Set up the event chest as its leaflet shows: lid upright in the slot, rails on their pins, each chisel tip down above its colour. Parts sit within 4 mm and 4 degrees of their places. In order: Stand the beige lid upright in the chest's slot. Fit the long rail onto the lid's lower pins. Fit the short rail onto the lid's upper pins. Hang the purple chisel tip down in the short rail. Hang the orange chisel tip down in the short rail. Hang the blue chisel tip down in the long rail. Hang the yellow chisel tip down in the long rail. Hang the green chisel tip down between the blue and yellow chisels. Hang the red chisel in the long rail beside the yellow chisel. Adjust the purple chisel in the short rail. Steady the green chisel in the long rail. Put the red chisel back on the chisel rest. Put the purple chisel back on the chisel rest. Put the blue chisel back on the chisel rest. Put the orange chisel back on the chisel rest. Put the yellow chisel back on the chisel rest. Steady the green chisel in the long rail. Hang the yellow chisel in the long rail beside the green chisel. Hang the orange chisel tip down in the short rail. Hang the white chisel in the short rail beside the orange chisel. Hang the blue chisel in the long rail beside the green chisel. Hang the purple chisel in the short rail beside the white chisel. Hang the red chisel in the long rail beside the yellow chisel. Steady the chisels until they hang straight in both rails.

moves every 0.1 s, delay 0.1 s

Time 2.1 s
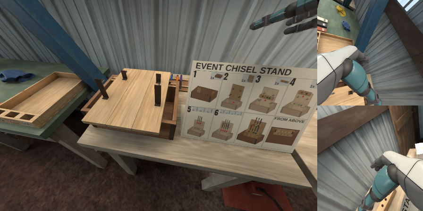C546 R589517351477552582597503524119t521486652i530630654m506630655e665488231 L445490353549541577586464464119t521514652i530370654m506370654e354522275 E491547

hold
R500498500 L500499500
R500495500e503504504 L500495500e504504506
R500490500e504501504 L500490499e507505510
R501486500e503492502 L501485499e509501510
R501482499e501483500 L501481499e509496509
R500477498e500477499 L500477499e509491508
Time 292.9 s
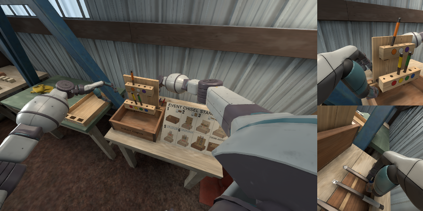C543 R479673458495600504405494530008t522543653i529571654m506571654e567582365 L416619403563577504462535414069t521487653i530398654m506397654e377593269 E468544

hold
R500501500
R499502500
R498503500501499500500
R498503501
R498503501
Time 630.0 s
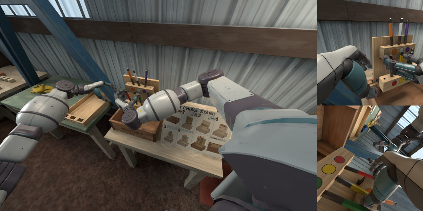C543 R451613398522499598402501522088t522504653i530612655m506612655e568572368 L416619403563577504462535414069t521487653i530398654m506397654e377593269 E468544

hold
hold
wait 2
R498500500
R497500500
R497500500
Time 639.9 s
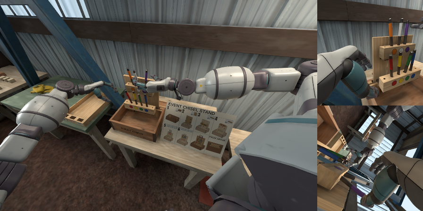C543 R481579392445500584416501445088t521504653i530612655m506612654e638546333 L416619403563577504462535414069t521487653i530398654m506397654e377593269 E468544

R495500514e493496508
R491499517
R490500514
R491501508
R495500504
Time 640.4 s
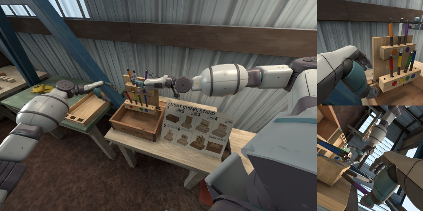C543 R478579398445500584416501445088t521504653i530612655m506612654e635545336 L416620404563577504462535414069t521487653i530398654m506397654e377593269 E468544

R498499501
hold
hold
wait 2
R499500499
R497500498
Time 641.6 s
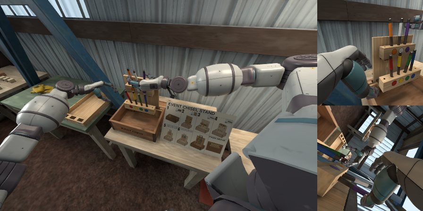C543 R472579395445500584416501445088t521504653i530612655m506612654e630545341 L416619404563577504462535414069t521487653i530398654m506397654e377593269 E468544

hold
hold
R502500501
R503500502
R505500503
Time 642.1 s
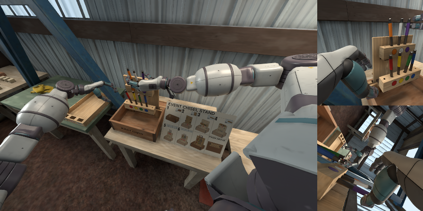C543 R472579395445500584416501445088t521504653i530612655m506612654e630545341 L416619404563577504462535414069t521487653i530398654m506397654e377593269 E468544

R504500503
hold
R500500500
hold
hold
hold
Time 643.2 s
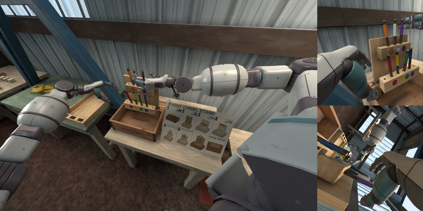C543 R480579399445500584416501445088t521504653i530612655m506612654e635546336 L417618403561578509455544422086t521495653i530389655m505389654e378594269 E468544

R520500515 L505491495526516507500t500511500i500491500m500489500
R516499515 L505492495527517507500t500510500i500490500m500490500
R512500513 L504493495527517507500t500509498m500490500e507505506
R509499509 L504491495527517507500i500495499e506501507
R505500504 L505493495527517508500i500497499e507500508
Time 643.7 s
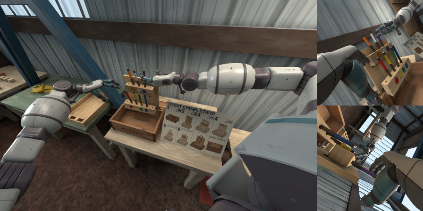C543 R489579406445500584416501445088t521504653i530612655m506613654e640546330 L419614401557577529432564464119t521511652i530373654m505371655e382599270 E468544

L505491495527517508500e508499510
R500500500 L504492495527517508500e508497510
R497501498 L504493496527517507500e507496511
R494500495 L504493496527517507500e507494511
R492500487501502500500 L504494496526517508500
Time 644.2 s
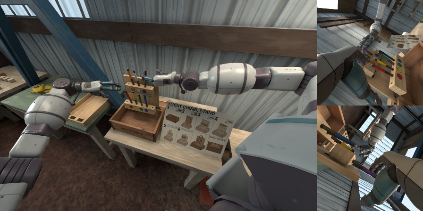C543 R490579406445500584416501445088t521504653i530612655m506613654e641546330 L421609399559565548421559517119t521513651i530370654m505370654e385599274 E468544

R491499480501503500500 L503493496527517508500
R497501479500504500500 L504491496527517508500
R505504484500505500500 L504494496526516508500
R513506487500508500500 L505493497526515508500
R517508487500511500500 L506494496526514508500e499494503
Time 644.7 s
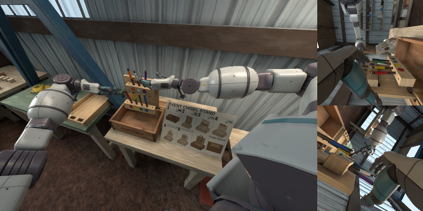C543 R489579398451499587413501451088t521504653i530612655m506613654e641546329 L423605398567548557427529561119t521513651i530370654m505370654e388595279 E468544

R519512487500514501500 L509496493524509505500e495506491
R520514488500517500500 L512499489522502502500
R517515490500516500500 L518506484519493498500
R514513494500514500500 L522507481517486495500
R509509497501511500500 L527509478514481491500
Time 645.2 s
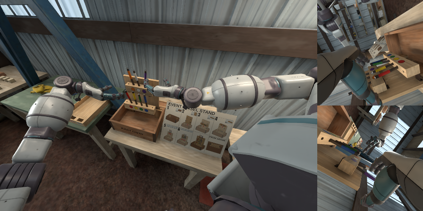C543 R499586393475499597403501475088t521504653i530612655m506613654e644547326 L430604393567527569428498570119t521513651i530370654m505370654e386603271 E468544

R506506498500507500500 L530509478513479489500
R504503499500504500500 L530510482512479489500e522557444
L529508489511481491500e525546455
L525506497508484493500
L520506503505488495500
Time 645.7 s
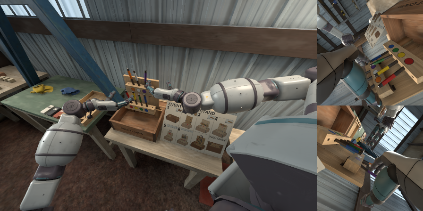C543 R502588392484499599401501484088t521504653i530612655m506613654e643548327 L443608386541502591409498541119t521513651i530370654m505370654e393632244 E468544

L513504506502492497500
L509503506501495499500
L505500504
hold
hold
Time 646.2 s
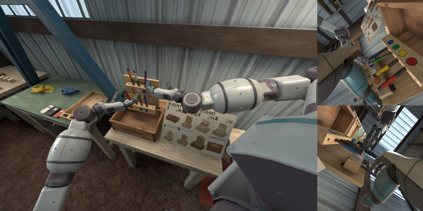C543 R502588392484499599401501484088t521504653i530612655m506613654e643548327 L448609388531498595405500531119t521513651i530370654m505370654e400639239 E468544

hold
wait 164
L499496500500502500500t500491502i500505501m500503500
L497491501499505500500t500489502i500508501m500506500
L495483502499508500500m500509500
L494477502500512500500i500505500m500505500
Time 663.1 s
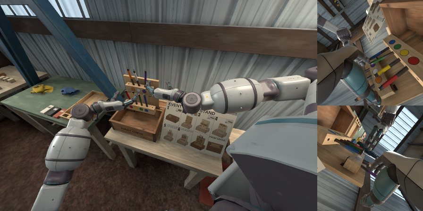C543 R502588392484499599401501484088t521504653i530612655m506613654e643548327 L448606388535498594406501535108t521505653i530377655m505374654e399637241 E468544

L494471504500515500500i500504500m500505500
L496467508500517500500t500497500i500502500m500501500
L500466515499519501500t500488501i500506501m500504500e492462547
L504467521499519501500t500498500i500502500e497458553
L508470525500517501500t500498500i500504500m500505500e504457554
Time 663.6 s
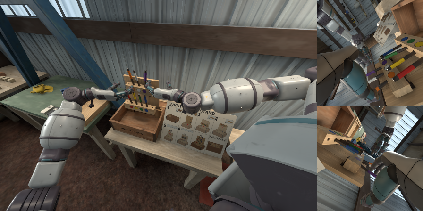C543 R502588392484499599401501484088t521504653i530612655m506613654e643548327 L447591392560499580420500560093t521496654i530384655m506381654e395625258 E468544

L512475527500515500500t500501499m500505500e511459551
L513479525500511500500t500501500i500499500m500501500
L511485520500508500500t500490500i500506500m500504500
L508493513t500499500i500500499m500502500
L505496508500501501500t500499500i500500499
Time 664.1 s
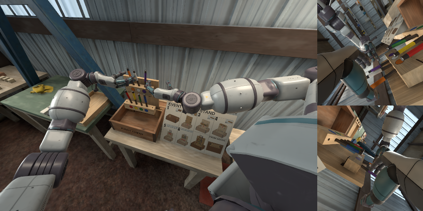C543 R502588392484499599401501484088t521504653i530612655m506613654e643548327 L453580403576498565435501576084t521492654i530389655m506387654e400606281 E468544

Lt500504500i500499500
hold
L500501500
hold
L501500500
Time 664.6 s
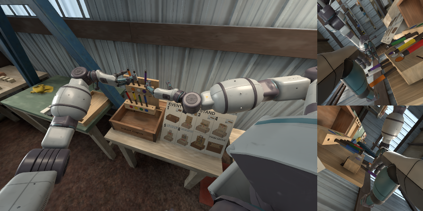C543 R502588392484499599401501484088t521504653i530612655m506613654e643548327 L454580404576499565435500576087t521495654i530388655m506387654e401603283 E468544

L506500497
L511500493
L514500491
L512499492
L509499495
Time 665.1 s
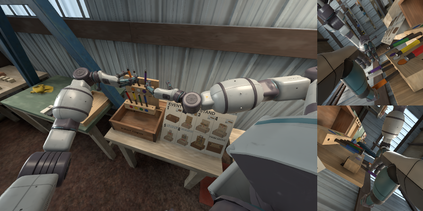C543 R502588392484499599401501484088t521504653i530612655m506613654e643548327 L458580402576499565435500576087t521496654i530388655m506387654e402606282 E468544

L507501497
L504501498
L503500498
L501499499
hold
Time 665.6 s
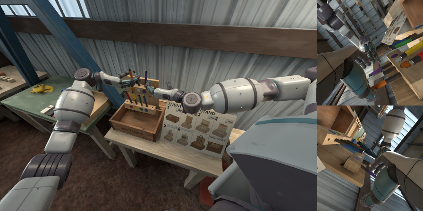C543 R502588392484499599401501484088t521504653i530612655m506613654e643548327 L461580400576499565435500576088t521496654i530388655m506387654e402608280 E468544

hold
hold
hold
hold
hold
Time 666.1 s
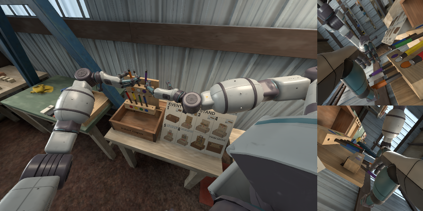C543 R502588392484499599401501484088t521504653i530612655m506613654e643548327 L461580400576499565435500576088t521496654i530388655m506387654e402608281 E468544

hold
hold
hold
hold
hold
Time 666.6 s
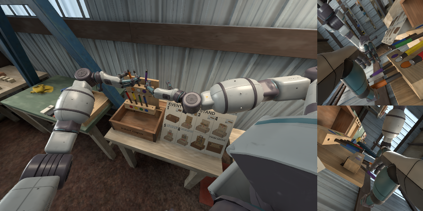C543 R502588392484499599401501484088t521504653i530612655m506613654e643548327 L461580400576499565435500576088t521496654i530388655m506387654e402608281 E468544

hold
hold
hold
hold
hold
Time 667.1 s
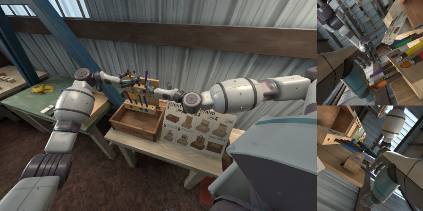C543 R502588392484499599401501484088t521504653i530612655m506613654e643548327 L461580400576499565435500576088t521496654i530388655m506387654e402608281 E468544

hold
hold
hold
hold
hold
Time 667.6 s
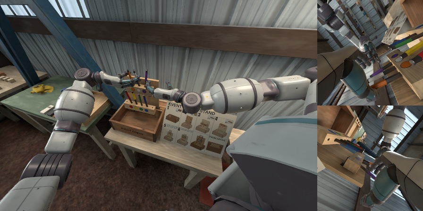C543 R502588392484499599401501484088t521504653i530612655m506613654e643548327 L461580400576499565435500576088t521496654i530388655m506387654e402608281 E468544

hold
hold
hold
hold
hold
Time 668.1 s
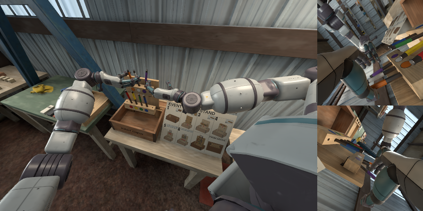C543 R502588392484499599401501484088t521504653i530612655m506613654e643548327 L461580400576499565435500576088t521496654i530388655m506387654e402608281 E468544

hold
hold
hold
hold
hold
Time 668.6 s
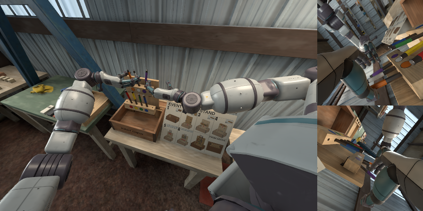C543 R502588392484499599401501484088t521504653i530612655m506613654e643548327 L461580400576499565435500576088t521496654i530388655m506387654e402608281 E468544

hold
hold
hold
hold
L499500501
L497500502
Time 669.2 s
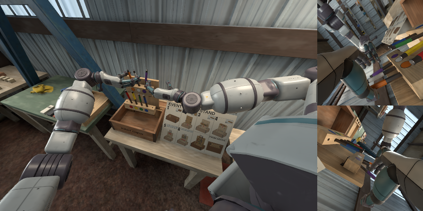C543 R502588392484499599401501484088t521504653i530612655m506613654e643548327 L461580400576499565435500576088t521496654i530388655m506387654e402608281 E468544

L494500502
L490500497
L488501493e491500493
L491501493
hold
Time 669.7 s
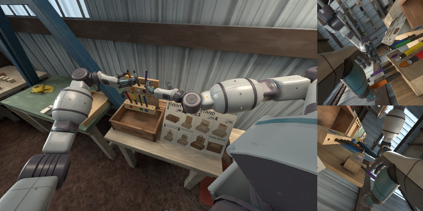C543 R502588392484499599401501484088t521504653i530612655m506613654e643548327 L457580399576499565435500576088t521496654i530388655m506387654e401608279 E468544

hold
L501500501
hold
hold
hold
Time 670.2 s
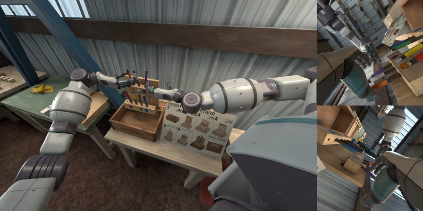C543 R502588392484499599401501484088t521504653i530612655m506613654e643548327 L457580399576499565435500576088t521496654i530388655m506387654e400608279 E468544

L500499499
L500499500
hold
hold
hold
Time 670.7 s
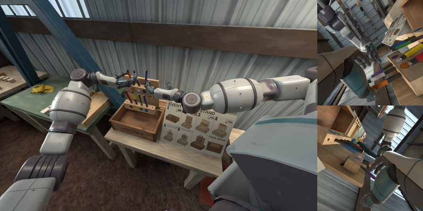C543 R502588392484499599401501484088t521504653i530612655m506613654e643548327 L457580399576499565435500576088t521496654i530388655m506387654e400608279 E468544

L496501497500499500500t500502500i500498500m500498500
L491502493500497500500
L486508488500494500500m500499500
L484514484500491499500t500503500i500497500m500498500
L485523480500487499500t500506500i500494500m500495500
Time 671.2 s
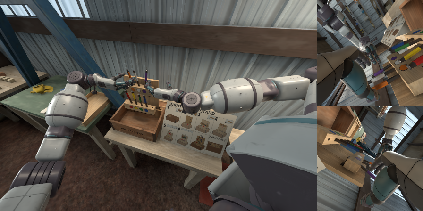C543 R502588392484499599401501484088t521504653i530612655m506613654e643548327 L453582396572499570430500572091t521498654i530386655m506386654e398611275 E468544

L487530479500483499500t500509500i500491500m500491500e489538449
L491536480500481500500t501510499m500490500
L496538482500481500500t501508499i500495500m500491500
L501535487501483499500t500505499i500497500
L504533493501486499500i500496499
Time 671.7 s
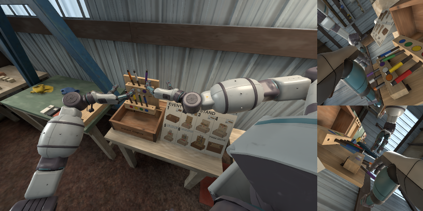C543 R502588392484499599401501484088t521504653i530612655m506613654e643548327 L447598387548499588412500548117t522511653i530375655m505373655e394629251 E468544

L506528500500489500500
L507521503500492500500e508511486
L506514504500494500500
L504511503
hold
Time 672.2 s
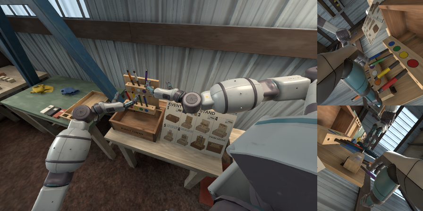C543 R502588392484499599401501484088t521504653i530612655m506613654e643548327 L449609387533498595405500533119t521512652i530372654m505372654e399638239 E468544

hold
L500500500500499500500
hold
hold
hold
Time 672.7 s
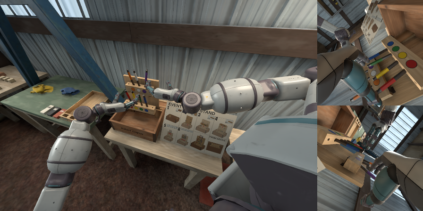C543 R502588392484499599401501484088t521504653i530612655m506613654e643548327 L449610388532498595405500532119t521512652i530372654m505372654e400639239 E468544

hold
L500501505
L501501510
L503501512
L503500511
L503500508
L502500506
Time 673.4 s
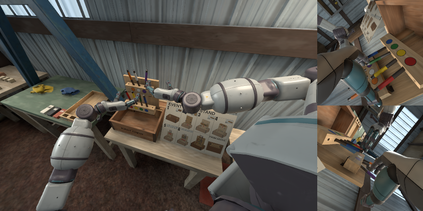C543 R502588392484499599401501484088t521504653i530612655m506613654e643548327 L450610392532498595405501532119t521512652i530372654m505372654e402638243 E468544

L501501504m501499500
L501501503m502499500
hold
Lm502500500
hold
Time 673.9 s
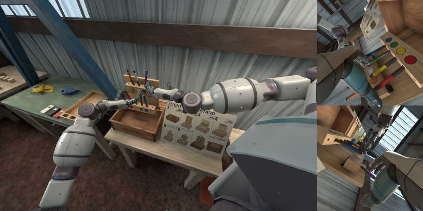C543 R502588392484499599401501484088t521504653i530612655m506613654e643548327 L451610394532498595405501532119t521512652i530372654m505371654e403638245 E468544

Lm502500500
hold
Lm503500500
hold
Lm503501500
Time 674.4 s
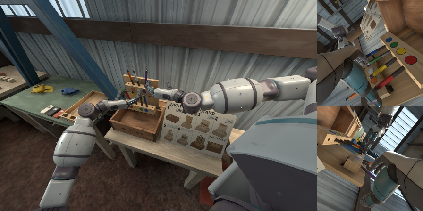C543 R502588392484499599401501484088t521504653i530612655m506613654e643548327 L451610394532498595405501532119t521512652i530372654m505371654e403638245 E468544

hold
hold
hold
hold
hold
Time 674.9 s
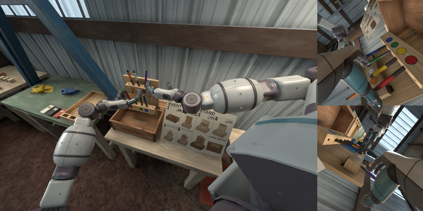C543 R502588392484499599401501484088t521504653i530612655m506613654e643548327 L451610394532498595405501532119t521512652i530372654m506371654e403638245 E468544

hold
hold
hold
hold
hold
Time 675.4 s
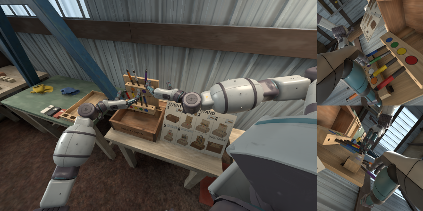C543 R502588392484499599401501484088t521504653i530612655m506613654e643548327 L451610394532498595405501532119t521512652i530372654m506371654e403638245 E468544

hold
Lm502500500
hold
hold
hold
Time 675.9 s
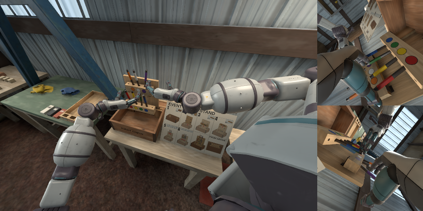C543 R502588392484499599401501484088t521504653i530612655m506613654e643548327 L451610394532498595405501532119t521512652i530372654m506371654e403638245 E468544

hold
hold
hold
hold
hold
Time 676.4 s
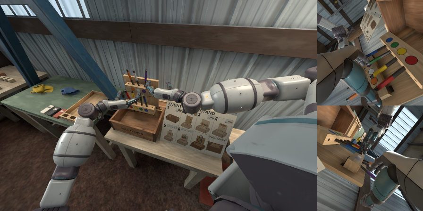C543 R502588392484499599401501484088t521504653i530612655m506613654e643548327 L451610394532498595405501532119t521512652i530372654m506371654e403638245 E468544

hold
hold
hold
Lm503499501
hold
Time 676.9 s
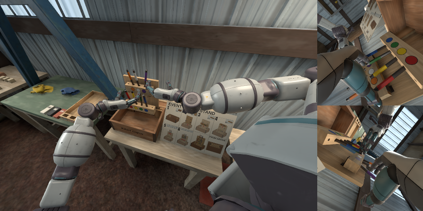C543 R502588392484499599401501484088t521504653i530612655m506613654e643548327 L451610394532498595405501532119t521512652i530372654m506371654e403638245 E468544

hold
hold
hold
Lm502501499
hold
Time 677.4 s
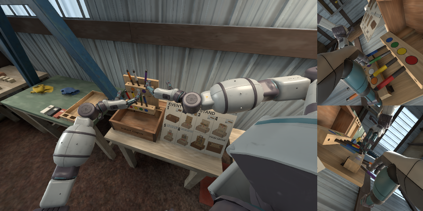C543 R502588392484499599401501484088t521504653i530612655m506613654e643548327 L451610394532498595405501532119t521512652i530372654m506370655e403638245 E468544

hold
hold
hold
hold
hold
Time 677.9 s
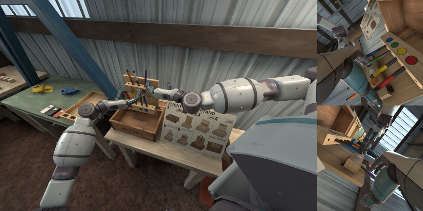C543 R502588392484499599401501484088t521504653i530612655m506613654e643548327 L451610394532498595405501532119t521512652i530372654m506371654e403638245 E468544

hold
Lm502501500
hold
hold
hold
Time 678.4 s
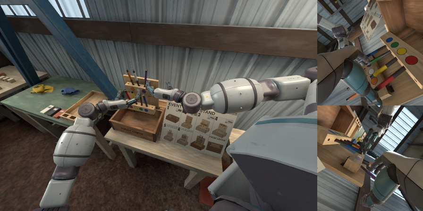C543 R502588392484499599401501484088t521504653i530612655m506613654e643548327 L451610394532498595405501532119t521512652i530372654m506371654e403638245 E468544

hold
hold
hold
hold
Lm502500501
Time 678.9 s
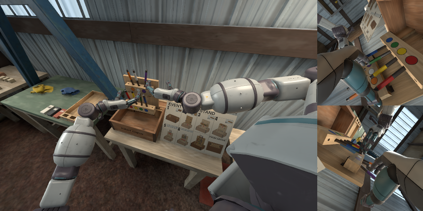C543 R502588392484499599401501484088t521504653i530612655m506613654e643548327 L451610394532498595405501532119t521513652i530372654m506372654e403638245 E468544

hold
hold
hold
hold
hold
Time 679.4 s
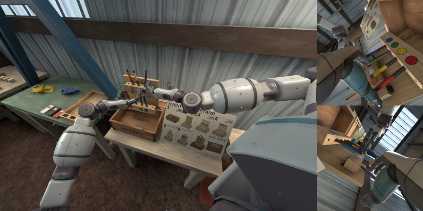C543 R502588392484499599401501484088t521504653i530612655m506613654e643548327 L451610394532498595405501532119t521513652i530372654m506371655e403638245 E468544

Lm502500499
hold
hold
Lm501500500
hold
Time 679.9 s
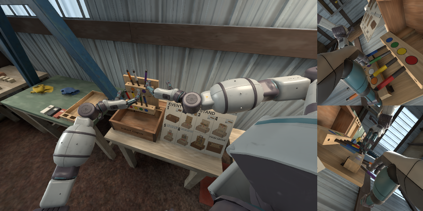C543 R502588392484499599401501484088t521504653i530612655m506613654e643548327 L451610394532498595405501532119t521513652i530372654m506371654e403638245 E468544

hold
hold
hold
hold
hold
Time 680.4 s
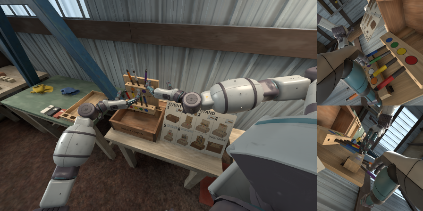C543 R502588392484499599401501484088t521504653i530612655m506613654e643548327 L451610394532498595405501532119t521513652i530372654m505371654e403638245 E468544

hold
hold
Lm502500501
hold
hold
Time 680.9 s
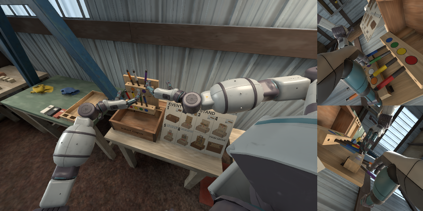C543 R502588392484499599401501484088t521504653i530612655m506613654e643548327 L451610394532498595405501532119t521513652i530372654m505371655e403638245 E468544

hold
hold
hold
Lm503501499
hold
